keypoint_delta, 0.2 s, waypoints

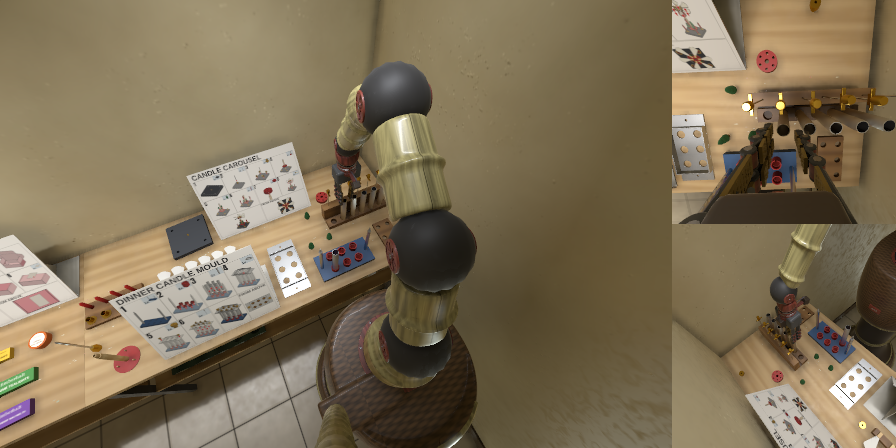R 35 866 624, 0 100 0, 90 0 43, 33. Base. Camera 1853, 0 87 50, 100 0 0

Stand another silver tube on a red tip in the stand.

R500511500
